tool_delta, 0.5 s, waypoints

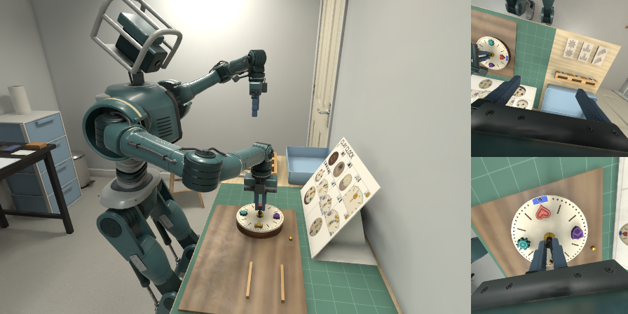R 82 537 817, 0 100 0, 99 0 -16, 13. L 82 262 1128, -1 100 0, 13 0 99, 110. Base. Camera 1420, 0 39 92, 100 1 0

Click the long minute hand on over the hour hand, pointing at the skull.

R500500508500500500487 L500500500500500500500 B500500500
